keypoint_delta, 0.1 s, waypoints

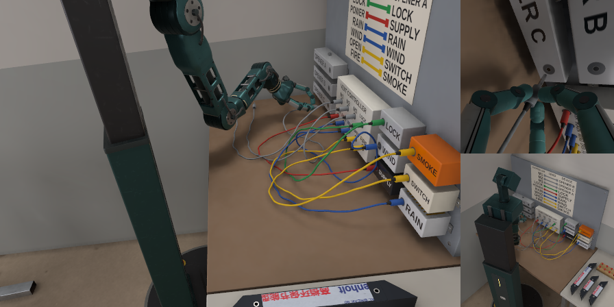R 256 540 1185, 86 48 -15, 24 -64 -73, 11, tips 0 -16 153, 9 5 150, -14 8 153. Base. Camera 605, -6 52 85, 99 11 0

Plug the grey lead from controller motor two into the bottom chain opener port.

R502500500502492492497506508t500504498i500500500m505497497 B500500500
